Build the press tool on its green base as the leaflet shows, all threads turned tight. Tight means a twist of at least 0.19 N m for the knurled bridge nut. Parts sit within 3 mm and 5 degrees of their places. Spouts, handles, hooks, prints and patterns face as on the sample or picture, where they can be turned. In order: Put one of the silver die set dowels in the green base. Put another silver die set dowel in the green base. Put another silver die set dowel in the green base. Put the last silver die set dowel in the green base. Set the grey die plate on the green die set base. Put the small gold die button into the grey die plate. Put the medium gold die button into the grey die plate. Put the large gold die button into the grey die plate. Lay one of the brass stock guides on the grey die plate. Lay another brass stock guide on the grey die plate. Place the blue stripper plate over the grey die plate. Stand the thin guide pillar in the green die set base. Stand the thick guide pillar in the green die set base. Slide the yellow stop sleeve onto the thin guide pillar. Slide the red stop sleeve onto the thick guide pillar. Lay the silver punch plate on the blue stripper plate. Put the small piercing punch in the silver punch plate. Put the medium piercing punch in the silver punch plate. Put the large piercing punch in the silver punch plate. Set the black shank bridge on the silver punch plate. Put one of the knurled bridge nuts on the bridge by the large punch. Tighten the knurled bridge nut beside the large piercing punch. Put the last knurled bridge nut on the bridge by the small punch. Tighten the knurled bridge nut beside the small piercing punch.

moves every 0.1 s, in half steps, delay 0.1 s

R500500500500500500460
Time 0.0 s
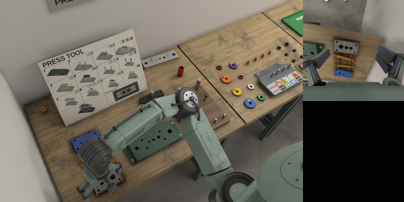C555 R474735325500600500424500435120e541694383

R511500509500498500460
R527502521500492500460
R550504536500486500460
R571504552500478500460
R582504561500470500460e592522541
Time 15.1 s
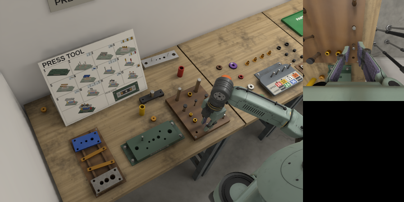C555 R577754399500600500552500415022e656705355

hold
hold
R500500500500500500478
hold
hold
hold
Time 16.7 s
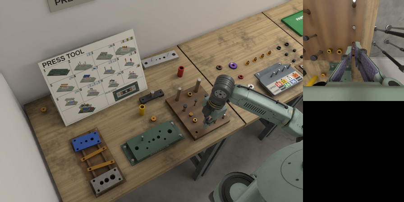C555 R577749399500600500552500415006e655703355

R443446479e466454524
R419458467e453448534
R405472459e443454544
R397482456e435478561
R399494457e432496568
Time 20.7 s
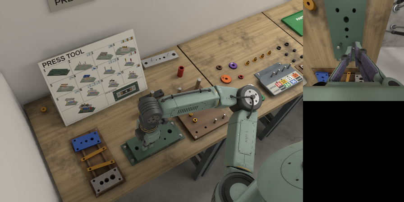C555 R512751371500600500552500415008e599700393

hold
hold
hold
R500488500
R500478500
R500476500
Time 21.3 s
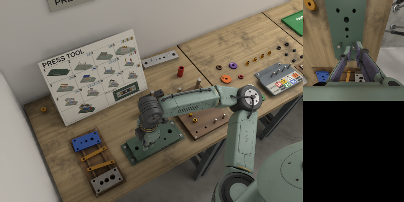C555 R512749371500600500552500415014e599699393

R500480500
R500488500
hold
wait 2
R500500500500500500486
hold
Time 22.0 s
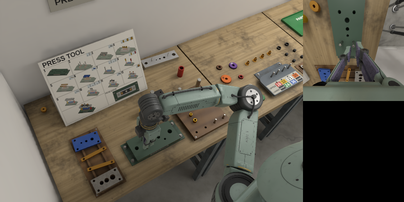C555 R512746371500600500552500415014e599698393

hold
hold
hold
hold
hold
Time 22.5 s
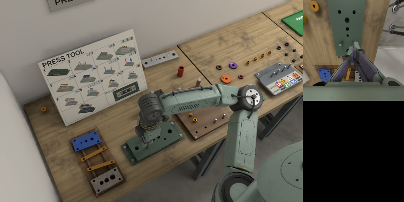C555 R512746371500600500552500415000e599698393

hold
R500502500
R500508500
R500512500
R500512500
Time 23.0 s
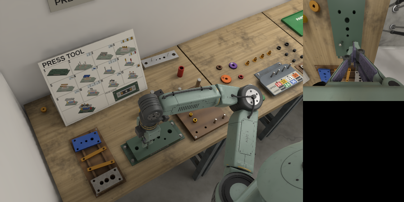C555 R512746371500600500552500415000e599698393

R500512500
R500512500
R500516500
R500520500500500500500
R500526500e504506501
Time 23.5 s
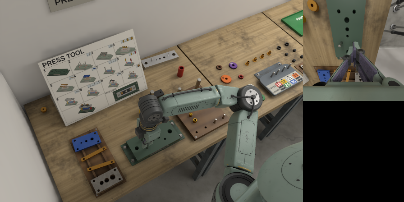C555 R512748371500600500552500415000e599699393

R500530500
R500532500
R502536501
R500538503
R500538503
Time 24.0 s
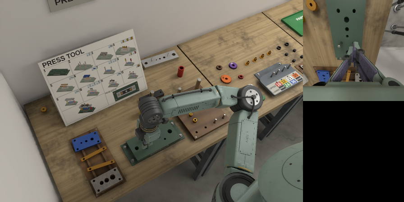C555 R512749371500600501552501415000e599699393

R500540500
R499502502
hold
R499504502
hold
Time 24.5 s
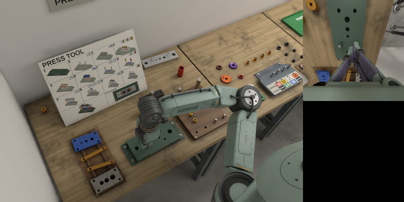C555 R512750372500600500552500415000e599700393

hold
R501504498500500500500
R501502498500500500516
R501498498
R507490501
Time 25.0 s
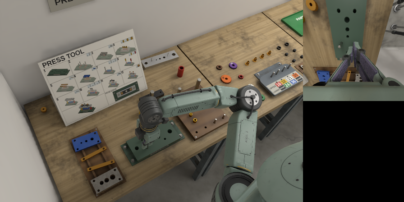C555 R512749371500600501552501415005e599700393

R525478510
R547470521e552494485
R574474535e580506478
R595482544e599520470
R604490548e610508453
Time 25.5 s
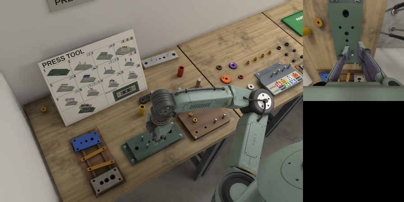C555 R524744377499600500552501415022e610700390

R604494548e607496441
R607496548e600500436
R607498548e594496428
R604498548e582502430
R606500547e573496425
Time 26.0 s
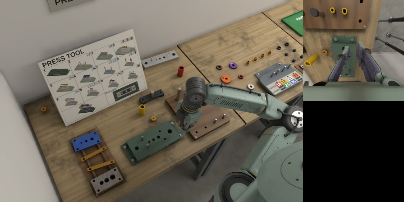C555 R553742390499600500552500415022e637702375

R603502547e564496428
R603504547e554502433
R603510547e546494432
R593514544e535494441
R570520531
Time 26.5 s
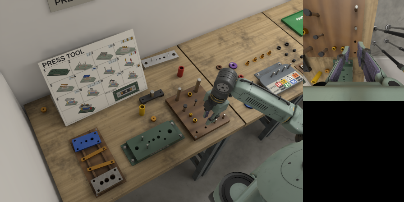C555 R580744402499600500552500415022e654702356

R542524520
R518516509
R505506504
hold
hold
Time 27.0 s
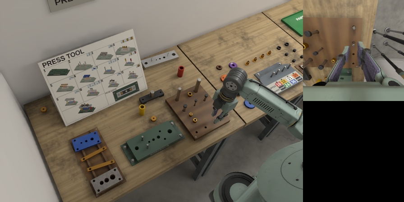C555 R588747406500600500552500415022e658704351

hold
R500502500
R498514499
R498530499
R498534499
R498528499e503510500
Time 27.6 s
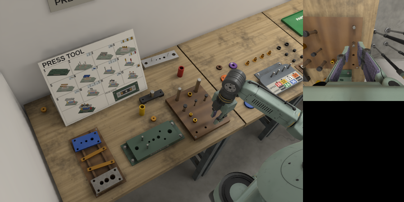C555 R588750405500600500552500415022e658706351

R500514500e501502498
Re501500498
R500500500
hold
R500500500500500500478
hold
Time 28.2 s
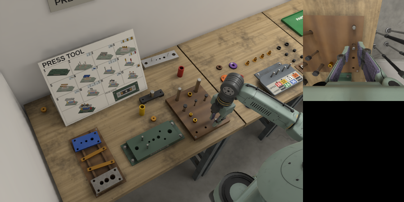C555 R588754405500600500552500415022e659707351

R500500500
hold
hold
hold
hold
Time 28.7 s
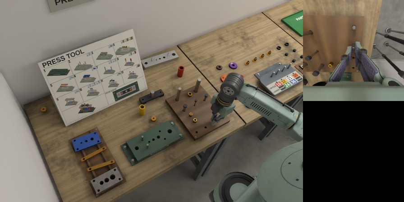C555 R588754405500600500552500415007e659707351

hold
hold
hold
R500480500
R500458500
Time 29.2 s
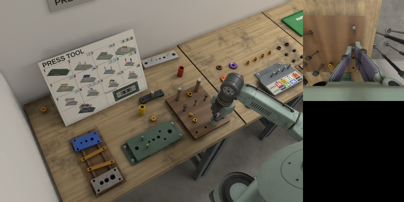C555 R588754405500600500552500415006e659707351

R493440499e490470503
R482432497e482458507
R459434491e472454519
R434438484e461454533
R412458480e454458543
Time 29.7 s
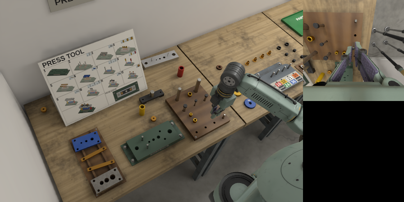C555 R582737404500600500552500415006e655699353

R400480478e448462548
R396496478e442484561
R394506476e436504572
R396512478e434502565
R394514476e427488558
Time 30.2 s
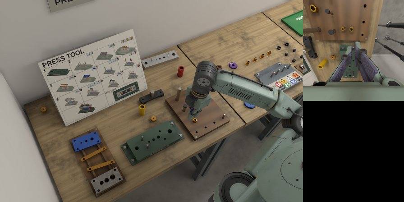C555 R555734398501600500552500415006e640692367

R394518476
R400526478e422516561
R411540481e427530558
R427548484e440522542
R457544490
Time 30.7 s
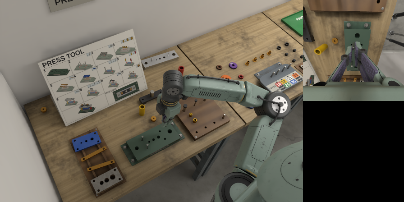C555 R529742392501600500552500415006e620693383

R482536497
R497522500
hold
hold
hold
R502500501
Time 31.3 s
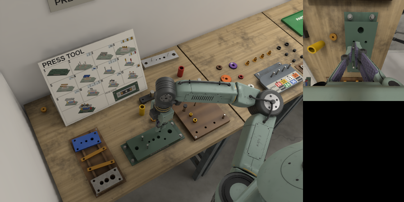C555 R525748391500600500552500415006e615696387

R503500502
R504502501
R503504500
R500508500
R500510500
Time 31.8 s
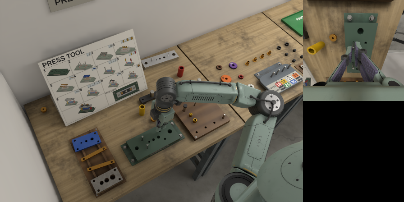C555 R526748392500600500552500415006e616696386

R500510500
R500510500
R500514500
R500518500
R502522501
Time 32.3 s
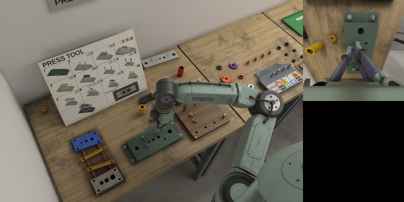C555 R526750392500600501552501415006e616697387

R499502502
hold
hold
hold
hold
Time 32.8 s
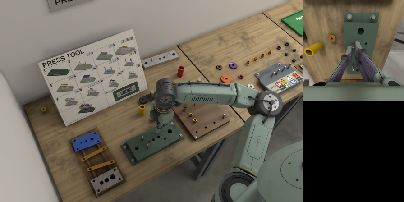C555 R526750392500600500552500415006e616698387

hold
R500500500500500500500
hold
hold
hold
R500500500500500500510
R500500500500500500507
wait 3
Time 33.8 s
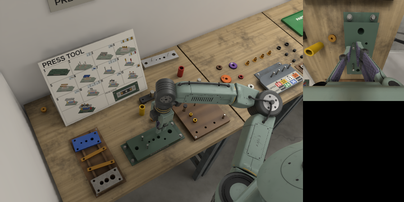C555 R526750392500600500552500415014e615698387

hold
R500490500
R502480501
R502478501
R503482500
R503490500
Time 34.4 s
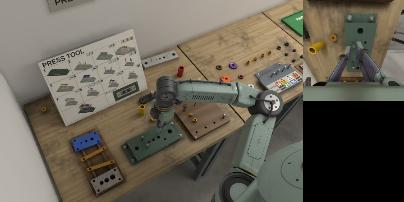C555 R526747392500600500552500415014e616697387

hold
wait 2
R500500500502500501486
hold
R500500500500500500500
hold
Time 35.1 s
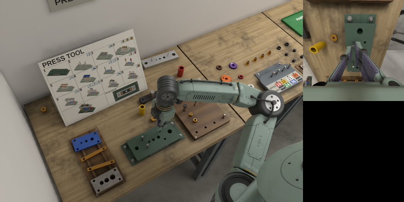C555 R526746392500600500552500415010e616696386

hold
hold
hold
hold
R499502502
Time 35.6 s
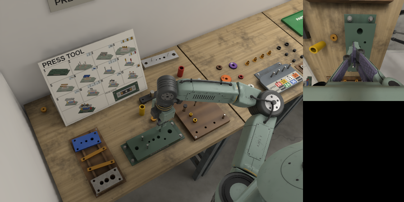C555 R526746392500600500552500415000e616696386

R497506500
R497510500
R498512499
R500512500
R500514500
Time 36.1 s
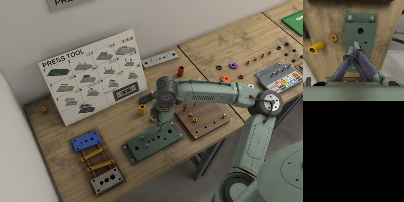C555 R526748392500600500552500415000e615697387

R500518500
R500522500e503504500
R502528501e503506500
R503532500
R503534500
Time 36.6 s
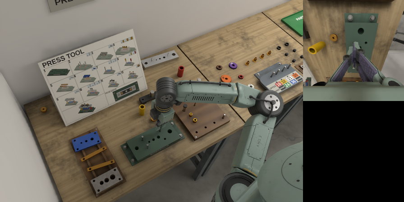C555 R526748392500600501552501415000e615697387

R500538500
R500540500
R500542500
R499502502500500500500
R499502502498500499500
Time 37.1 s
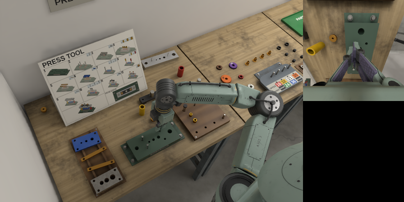C555 R526750392500600502552501415000e616698387

hold
hold
R501504498
hold
R501504498499500502516
R503500500497500500500
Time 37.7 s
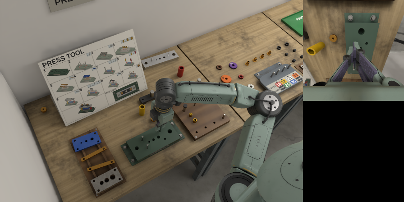C555 R526749392500600501552501415000e615698387

R503494500
R513486503
R532474507
R557472514e549494472
R581476523e571502461
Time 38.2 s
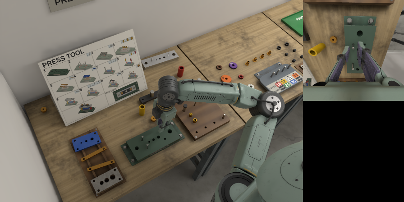C555 R529747393500600500552500415022e618698386

R598486528e580514456
R600492527e578522454
R604496530e574522451
R604498530e571516444
R602498528e564496433
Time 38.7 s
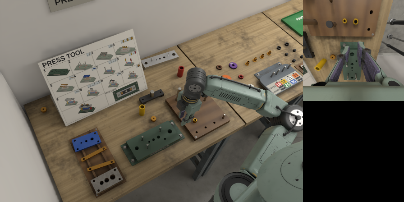C555 R551743399499600500552500415022e638702374

R602498528e558494431
R600500527e551508441
R599504529e542496439
R601508530e539492437
R596512526e532500446
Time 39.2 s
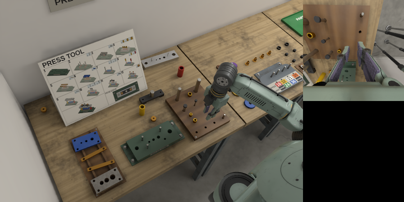C555 R578742406499600500552500415022e653702357

R577518522
R550524514
R525520507
R510508503
hold
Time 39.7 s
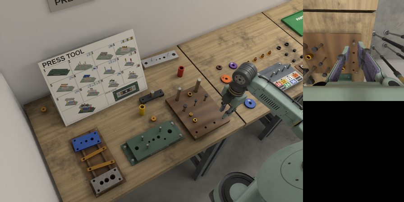C555 R598747412500600500552500415022e659705348

hold
R500504500
R500518500
R501530498
R501534498
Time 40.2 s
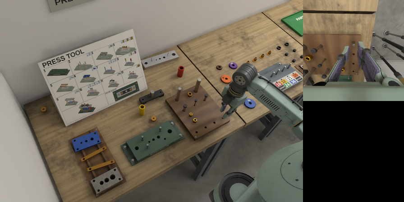C555 R599749412500600500552500415022e660706348

R498528499e505510496
R498518499e502502497
R500506500
hold
hold
